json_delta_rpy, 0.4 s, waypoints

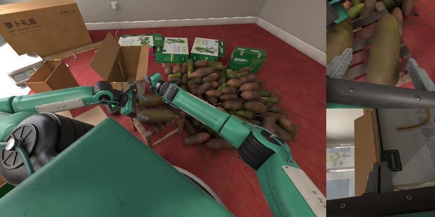R 502 480 406, 17 98 -13, 13 -16 -98, 2. L 372 366 348, 58 -39 -72, -70 -68 -19, 96. Camera 108 46 839, 50 40 -77, 62 -78 0

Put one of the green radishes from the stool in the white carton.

{"right": {"position": {"x": 2.6, "y": 3.1, "z": 0.6}, "rotation": {"roll": 0.2, "pitch": 0.0, "yaw": -0.1}, "grip": 0.00}, "left": {"position": {"x": 26.9, "y": -33.9, "z": -48.4}, "rotation": {"roll": 0.1, "pitch": -0.1, "yaw": -0.5}}}
